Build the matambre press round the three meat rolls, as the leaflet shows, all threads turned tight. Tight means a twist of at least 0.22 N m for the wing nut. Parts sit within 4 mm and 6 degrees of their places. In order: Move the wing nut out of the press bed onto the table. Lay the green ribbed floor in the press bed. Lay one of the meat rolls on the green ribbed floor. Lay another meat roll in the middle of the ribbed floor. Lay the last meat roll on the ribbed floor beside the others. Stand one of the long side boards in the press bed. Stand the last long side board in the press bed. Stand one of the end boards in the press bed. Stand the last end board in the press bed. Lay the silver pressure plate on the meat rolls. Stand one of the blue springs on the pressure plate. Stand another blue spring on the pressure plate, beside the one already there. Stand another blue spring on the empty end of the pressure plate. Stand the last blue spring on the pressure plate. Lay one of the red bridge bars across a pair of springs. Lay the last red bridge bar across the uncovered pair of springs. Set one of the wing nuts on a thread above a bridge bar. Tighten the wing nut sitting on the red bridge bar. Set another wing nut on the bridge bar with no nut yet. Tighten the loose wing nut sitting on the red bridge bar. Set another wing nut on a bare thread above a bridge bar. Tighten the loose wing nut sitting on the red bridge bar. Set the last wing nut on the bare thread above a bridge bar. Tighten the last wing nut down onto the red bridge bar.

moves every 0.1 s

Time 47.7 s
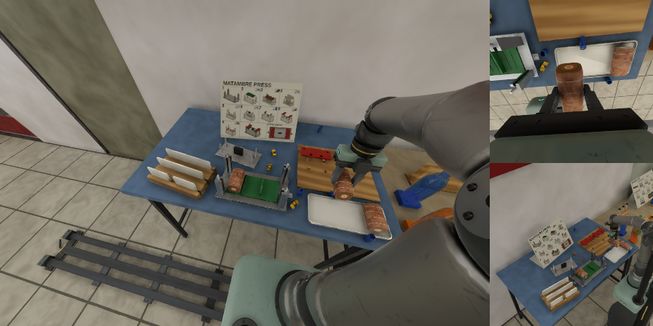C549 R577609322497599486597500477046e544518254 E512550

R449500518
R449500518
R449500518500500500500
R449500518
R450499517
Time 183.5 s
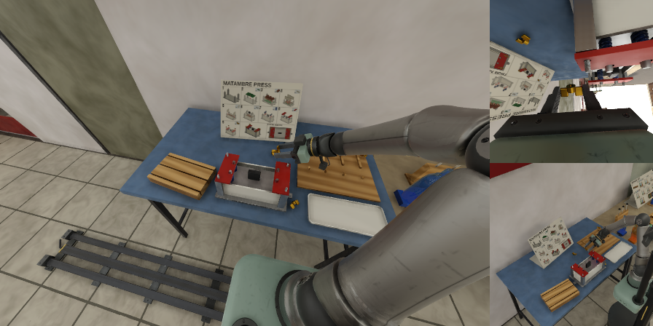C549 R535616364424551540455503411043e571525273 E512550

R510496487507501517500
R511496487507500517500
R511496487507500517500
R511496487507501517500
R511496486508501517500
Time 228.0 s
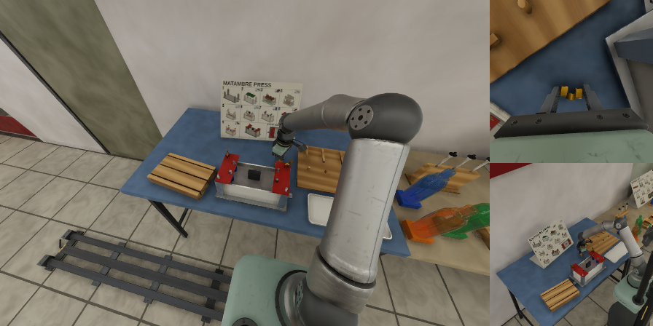C549 R545654382500600500438500422046e562543310 E512550

R500508500
hold
hold
R500500500500500500514
hold
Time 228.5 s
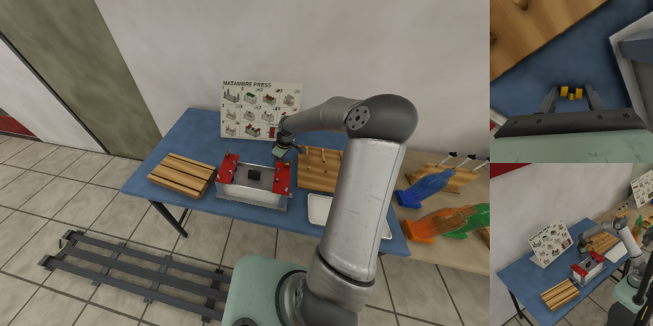C549 R545656382500600500438500422060e562543311 E512550

hold
hold
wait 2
R500488499
R500477499500501500503
R500475500503503503500
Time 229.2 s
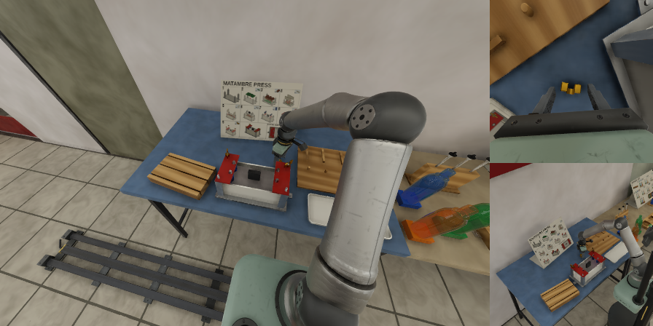C549 R545649382499600501437500422063e562541308 E512550

R499481502507505507503
R499484501510507510500
R498486502511508511500
R498487502511508512500
R498488502512508512500
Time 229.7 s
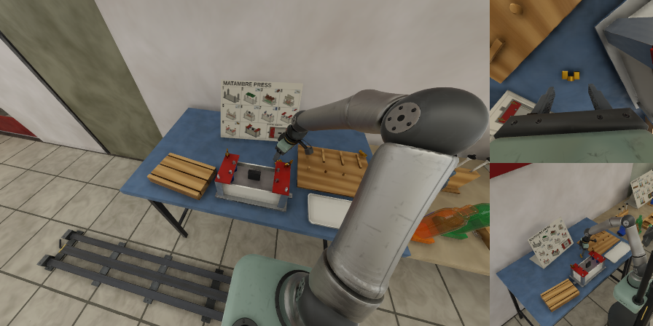C549 R544641382481596522427501432066e567534297 E512550

R499490502512508512500e518494480
R499494502511508511500e520498484
R500502501507505507500
R499509500
R499508500
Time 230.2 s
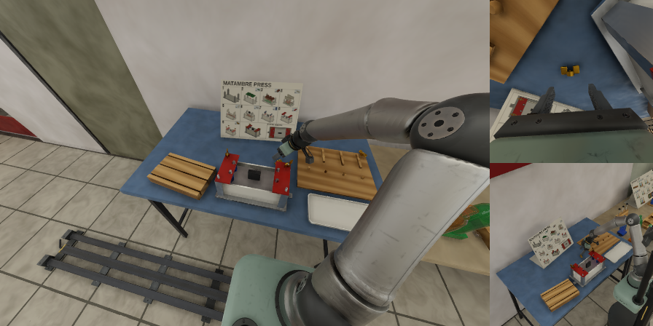C549 R543641383472589536421500439066e574533291 E512550

R500503500
hold
hold
hold
R500509500
R501518500
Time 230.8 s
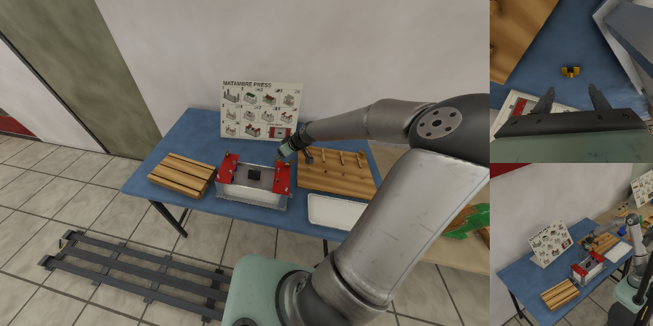C549 R543643383472589536421500439066e574534293 E512550

R501523500
R501523500
R500520500
R500514500
R500507500
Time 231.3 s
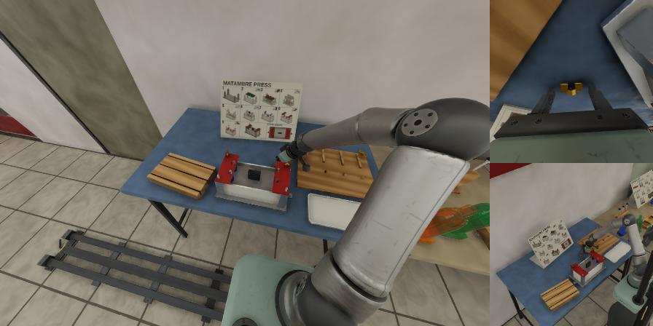C549 R544654383472589536421500439066e576539299 E512550

hold
hold
R500500500500501500460
R500500500500501500460
R500500500500500500460
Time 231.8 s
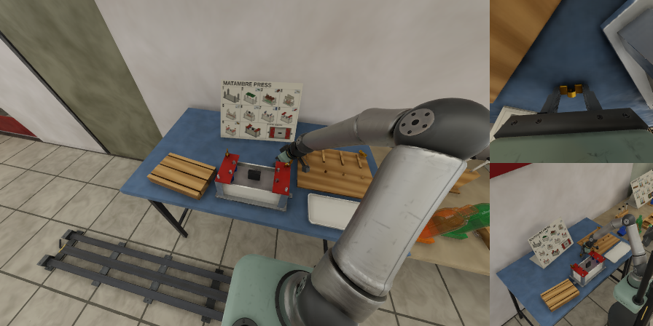C549 R544655383472589536420500440043e576539299 E512550

R500500500500500500460
R500500500500500500490
R500500500500500500490
R500500500500500500490
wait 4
R500487500
R499475500500499499500
R498471498500497495500
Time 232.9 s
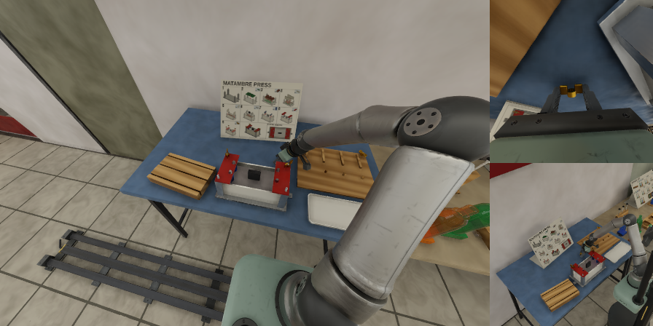C549 R544649383473589536421500439043e575536296 E512550

R497472497500495490500e475482485
R496473495499493485500e468482485
R496473494499493483500
R495474494499493483500
R495474494499492482500
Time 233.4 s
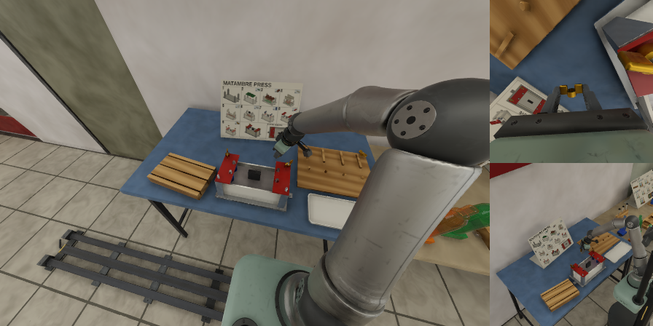C549 R541634380493594533431519430043e558527288 E512550

R494476494499492482500
R492478493499492483500
R491481492499492483500
R489483491499492482500
R487485490499492482500
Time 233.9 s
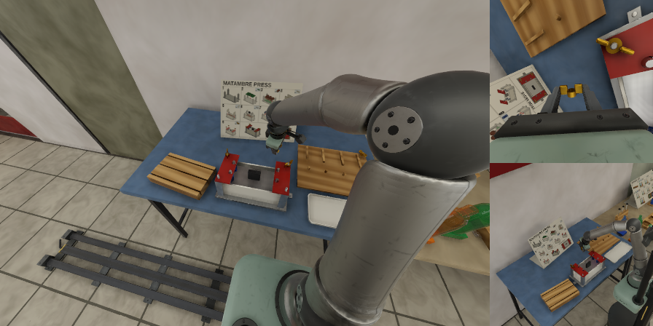C549 R537623376519593532453538420043e546524281 E512550

R485488488499492482500
R484491488499492483500
R482494487499492483500
R480496486499492482500
R479497486499492482500
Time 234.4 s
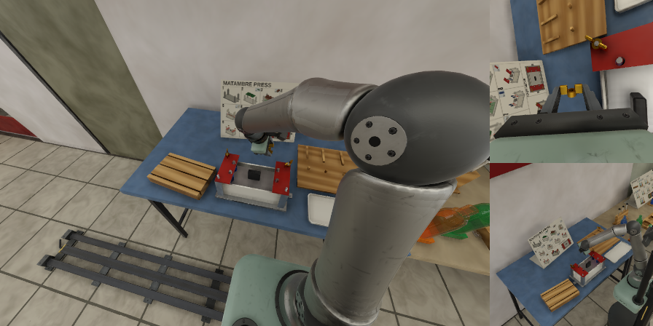C549 R527618369544582536481547414043e539523280 E512550

R479498486499492483500
R479499485499492483500
R478498485500492483500
R478497486500492483500
R478498486499493482500e484508513
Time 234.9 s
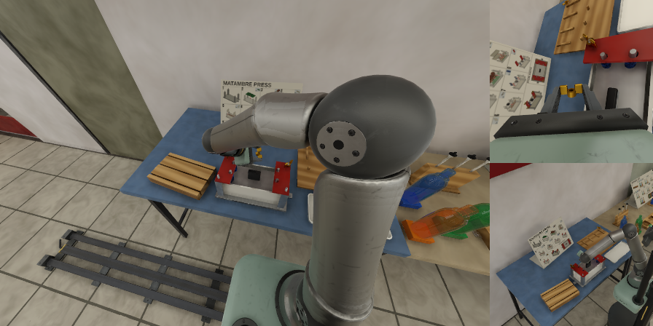C549 R515616361562565543510548413043e530525283 E512550

R478498486499493482500e483509514
R477497486499492482500
R477497485499492483500
R477497486499492483500
R477497486499492482500
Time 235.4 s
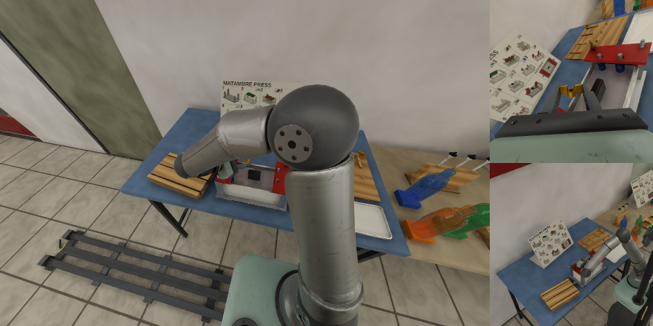C549 R503615353573543553538538416043e520530289 E512550

R477497486499492482500
R477497486500492483500
R476497486500492483500e472511499
R476497486499493482500e468510491
R475497486499492483500e467509486
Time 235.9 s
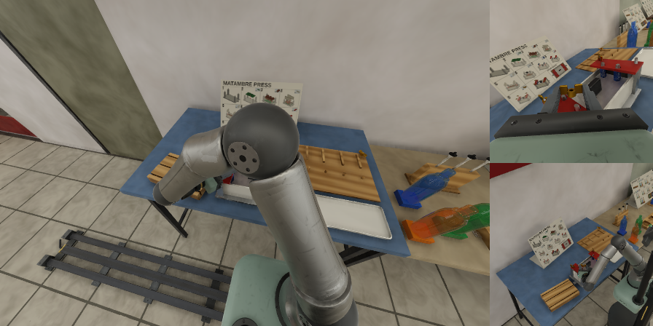C549 R490613346575519563560520423043e505536290 E512550

R475497486499492483500e469509483
R477499487500492483500e471510484
R479503489500493485500e473511486
R487508493500496491500e479510489
R494512497e485508491
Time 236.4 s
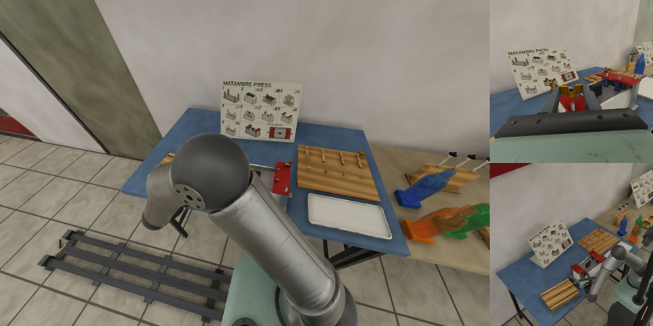C549 R478614340569499573573501431043e490542282 E512550

R499508499e492504495
R500502499499500500500
hold
hold
hold
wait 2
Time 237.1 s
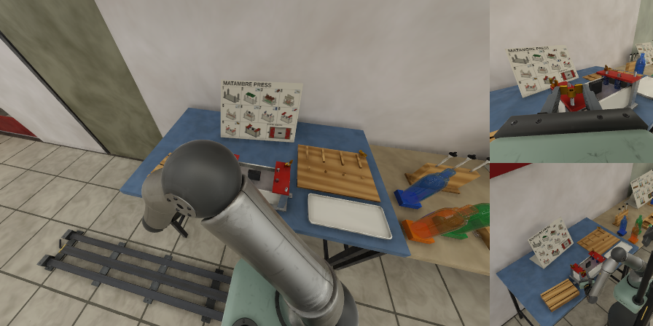C549 R478616339569500573573500431043e488543280 E512550

R500504501
R500507501e493504497
R500507501e492504494
R500505499e494503494
R500503500
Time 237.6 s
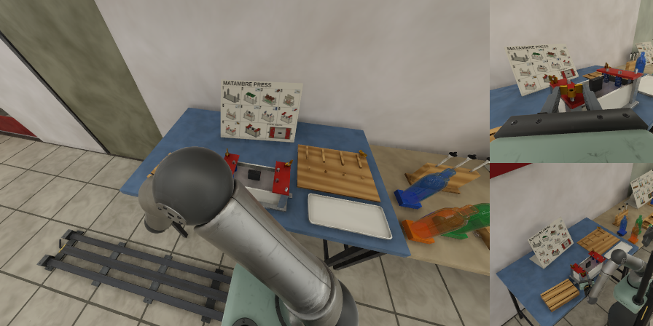C549 R478619339569500573573500431043e485544279 E512550

hold
hold
hold
R500502500
R500504500e495502495
R500504500e493502492
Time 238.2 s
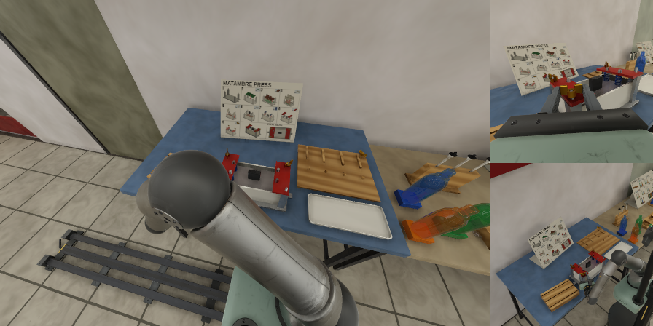C549 R478620339569500573573500431043e484545278 E512550

R500502500501499500511e495502494
R500501500e498501497
R500501500500500500500e499501499
hold
R500500500499500500500
R500500501495500504500
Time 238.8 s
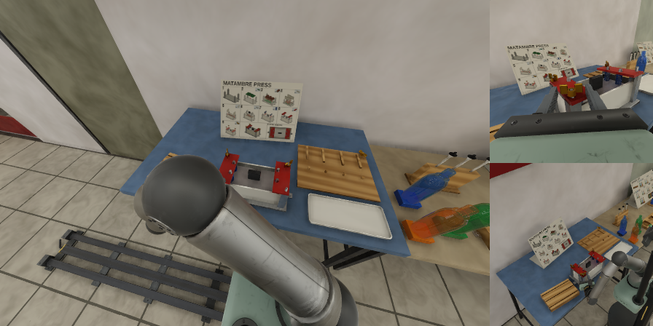C549 R478621339568500573573500432054e483545276 E512550

R501500501491500508500
R501500501489500511500
R501500500487500512500
R500500500486500512500
R500500500487500512500
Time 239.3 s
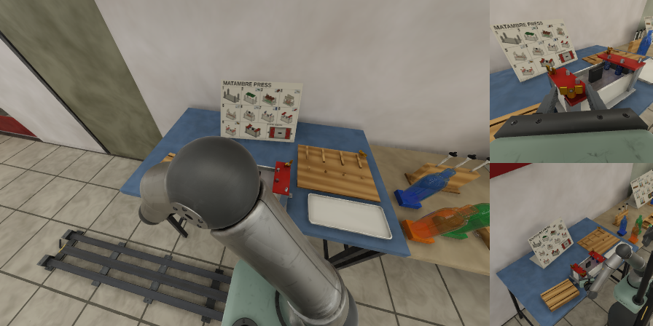C549 R478621340566528570573500432054e494536275 E512550

R500500500487500513500
R501499500486500513500
R500500500486500513500
R499500500487500512500
R500500500487500512500
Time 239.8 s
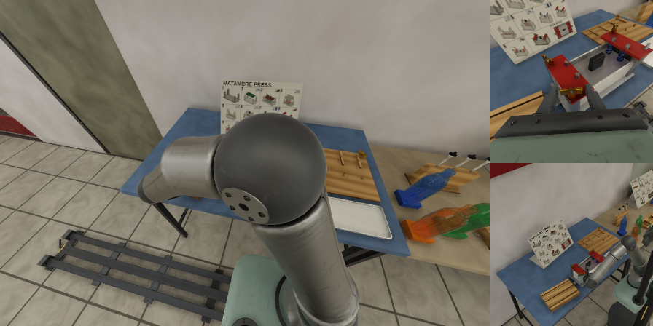C549 R478621340555559559573500432054e508528273 E512550

R500500499486500513500
R500500499486500513500
R499500499487500512500
R499500499487500512500
R499500499486500512500
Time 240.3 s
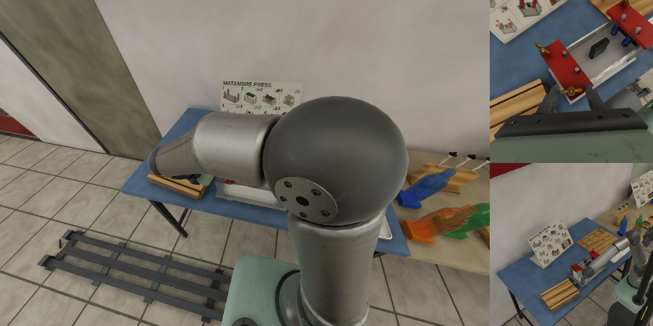C549 R478621339538583541573500432054e519524272 E512550

R500500500486501513500
R500500500487501513500
R500499499487500512500
R499499499486500512500
R499500500486500513500
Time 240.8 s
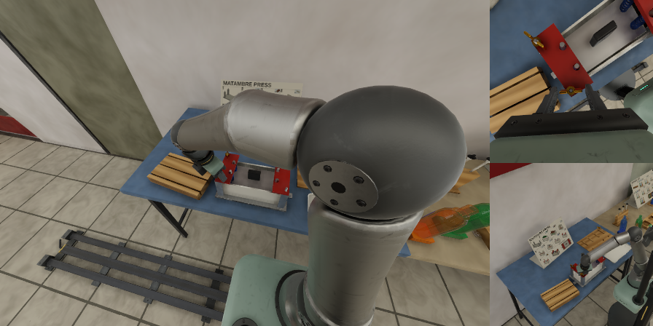C549 R478620339517597517573499431054e526523272 E512550

R499499500487500512500
R499498500490500510500
R499499500493500508500
R500500499496500504500
hold
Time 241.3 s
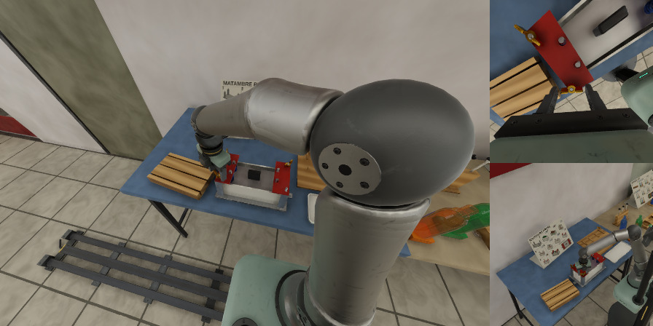C549 R477620339500600501573500432054e529523275 E512550

hold
hold
R506500506
R510500511
R504500512
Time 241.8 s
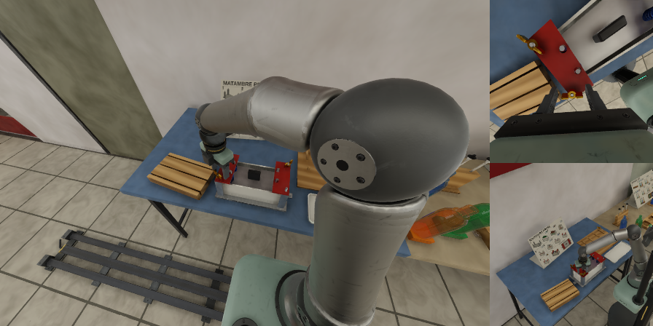C549 R480620342500600500573500432054e529523276 E512550

R493500507
R485500496
R480500485
R476500487500500500497
R477500496
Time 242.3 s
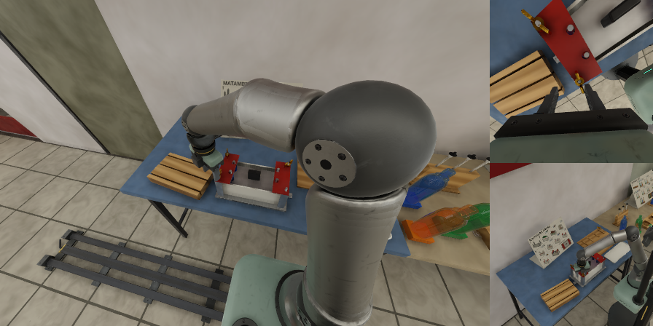C549 R470620339500600500573500432051e526524277 E512550

R482500508
R488500516
R499500522
R510500522
R518500516
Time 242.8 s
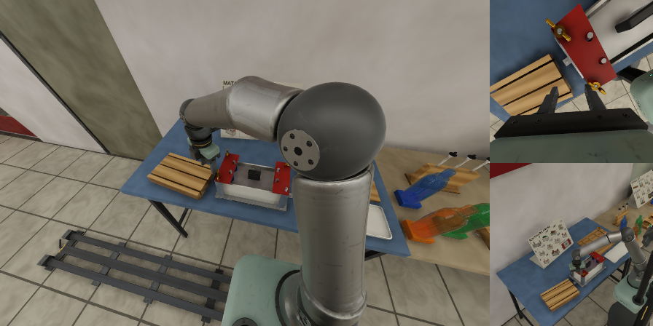C549 R469620347500600500573500431051e523527284 E512550

R523500510
R522500498
R517500487
R507500480
R496500477
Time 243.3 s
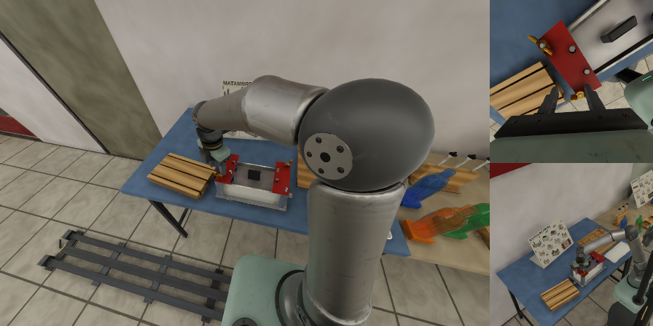C549 R476620343500600501573500431050e527524279 E512550

R485500479
R479500485
R478500497
R481500508
R489500517
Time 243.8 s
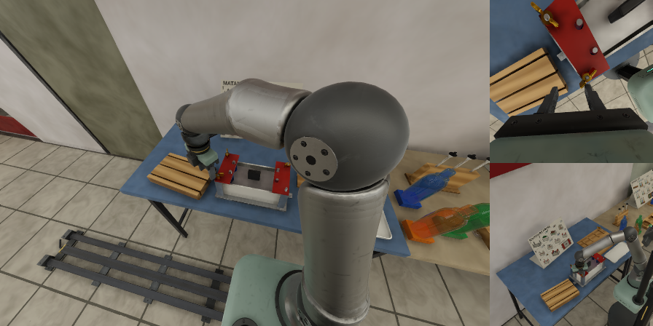C549 R467620341501600500573500432051e524525280 E512550

R498500522
R510500522
R518500517
R523500509
R522500498
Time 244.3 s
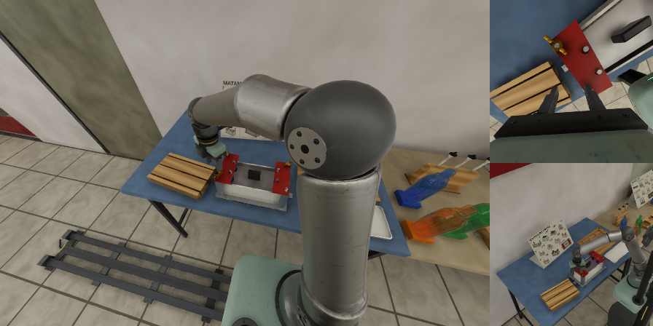C549 R474620349500600500573500431050e525526283 E512550

R515500487
R508500480
R496500477
R486499479
R479500486
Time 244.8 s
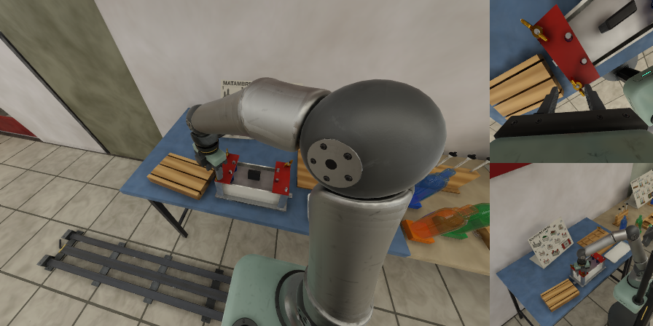C549 R473620339500600500573500431051e527524277 E512550

R477500496
R482500509
R489500517
R499500522
R509500523
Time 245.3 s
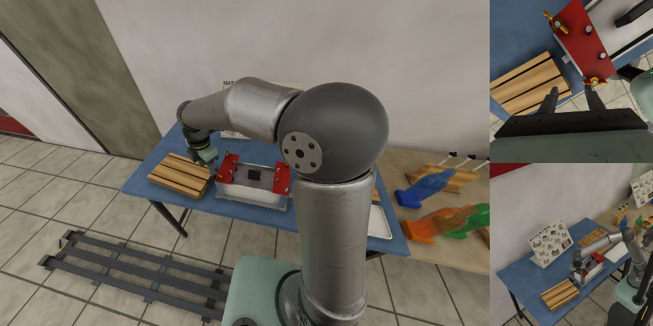C549 R467620346500600500573500432051e523527283 E512550

R518500517
R523500509
R522500497
R516500488
R507500480
